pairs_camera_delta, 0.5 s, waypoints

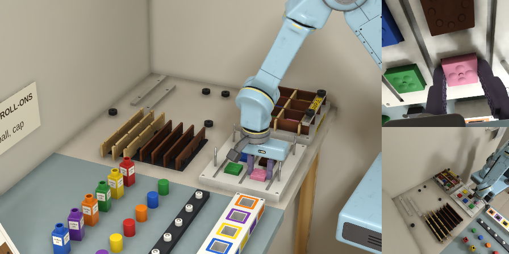R 149 103 1525, -1 88 48, 92 20 -35, 35. Camera 855, 1 -88 -48

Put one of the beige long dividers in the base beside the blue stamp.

position x=-2 y=-8 z=-4 rotation rx=+0.1 ry=+0.0 rz=+0.0 grip=+10
